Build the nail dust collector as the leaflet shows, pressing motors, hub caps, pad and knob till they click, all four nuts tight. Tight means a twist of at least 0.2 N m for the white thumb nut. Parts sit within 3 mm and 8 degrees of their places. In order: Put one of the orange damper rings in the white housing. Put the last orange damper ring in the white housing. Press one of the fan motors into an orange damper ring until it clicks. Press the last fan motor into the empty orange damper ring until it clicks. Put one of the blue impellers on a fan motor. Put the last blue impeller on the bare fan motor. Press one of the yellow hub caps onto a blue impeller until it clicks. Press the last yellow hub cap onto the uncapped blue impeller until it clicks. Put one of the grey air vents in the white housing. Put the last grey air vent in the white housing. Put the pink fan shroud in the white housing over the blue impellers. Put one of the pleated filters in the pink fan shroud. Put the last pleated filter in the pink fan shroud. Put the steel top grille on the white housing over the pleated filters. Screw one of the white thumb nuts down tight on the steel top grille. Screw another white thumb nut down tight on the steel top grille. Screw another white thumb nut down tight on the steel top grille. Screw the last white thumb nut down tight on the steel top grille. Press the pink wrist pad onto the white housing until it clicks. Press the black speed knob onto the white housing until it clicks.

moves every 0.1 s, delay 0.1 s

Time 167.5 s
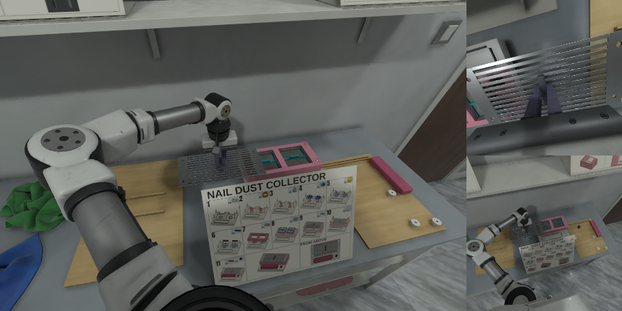C543 R489632381500600500402500480012e432556310

R551496516
R551497516
R551497516501499499500
R552496517
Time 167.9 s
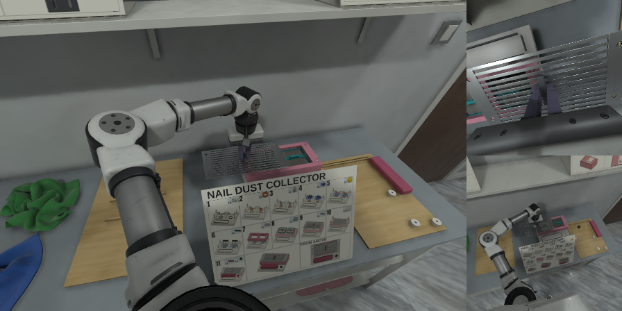C543 R510631388500600500402500480012e447557322

R552496517
R551496516500500500500
R549497516
R545498515
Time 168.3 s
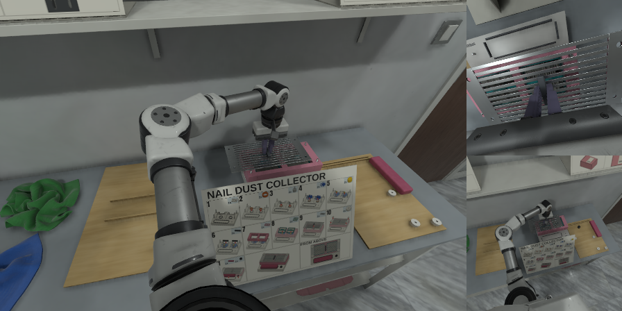C543 R531630395500600499402500479012e465559331

R533502511501500500500
R520506506
R509506503
hold
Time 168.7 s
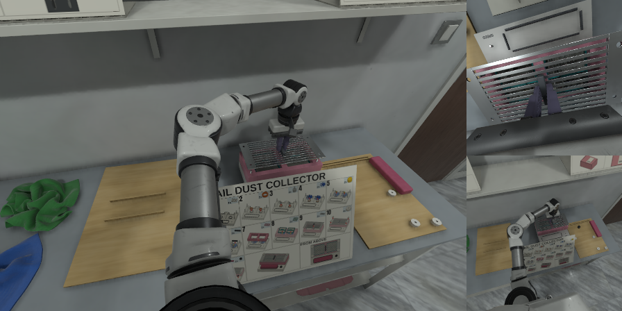C543 R544632399500600500402500479012e480562336

R501500501
hold
hold
hold
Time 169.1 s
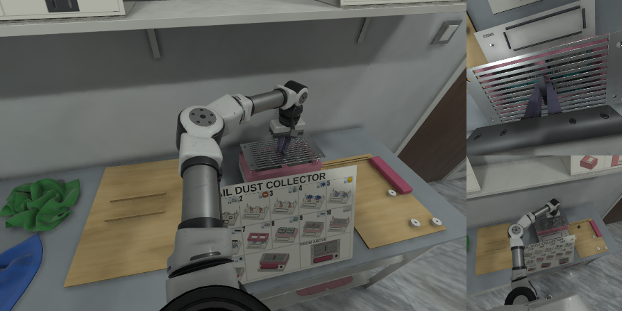C543 R544632399500600500402500479012e480563336

hold
R499505500
R500511500
R500514500499499500500
R500511500
R500507500
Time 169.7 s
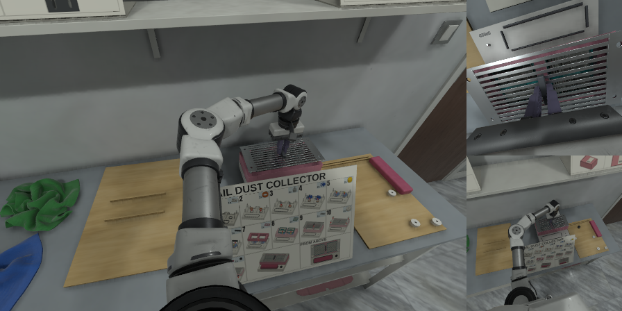C543 R544637399500600499402500478012e481565336

R500504500
R500504500
R500504500
hold
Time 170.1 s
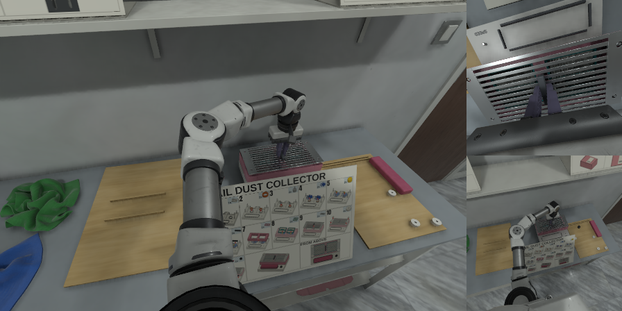C543 R544639399500600499403500478012e481567336

hold
hold
R500503500
R500506500500501500511
R500506500
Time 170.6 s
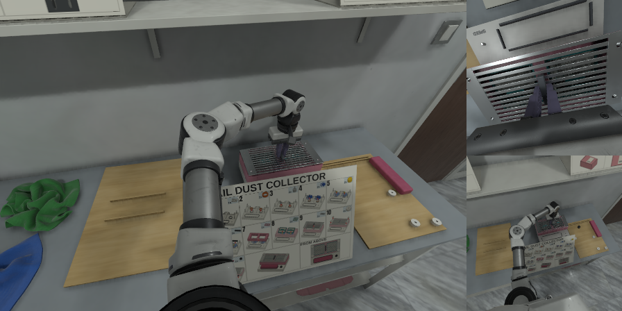C543 R544640399500600499402500478012e481567336

hold
R500501500500500500500
hold
hold
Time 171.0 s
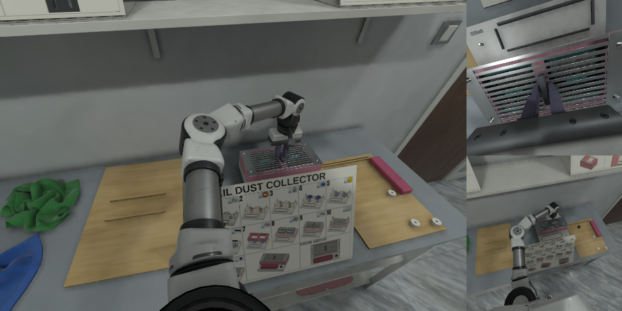C543 R544641399500600500402500478023e481568337

hold
hold
R500489500
R500479500
R500475500
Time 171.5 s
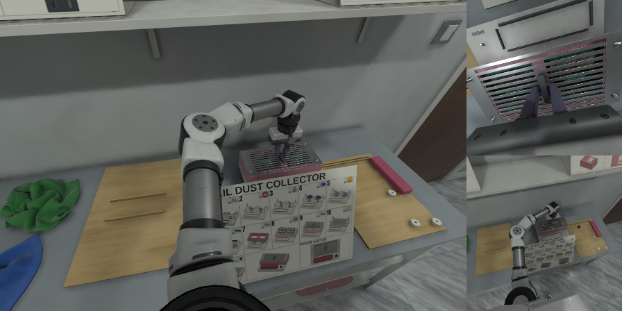C543 R544637399500600500402500478023e481565336

R500479499
R500486500
hold
hold
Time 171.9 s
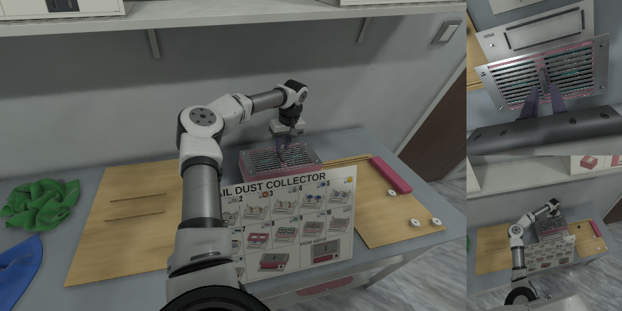C543 R544631399500600500402500478023e481562336

hold
B500499500
B500495500
B500489500
B500484500
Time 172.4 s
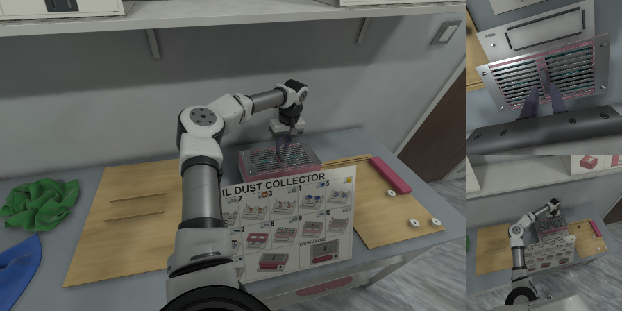C543 R544631399500600499402500478023e481563336

B500479500
B500474499
B500469499
B500465499
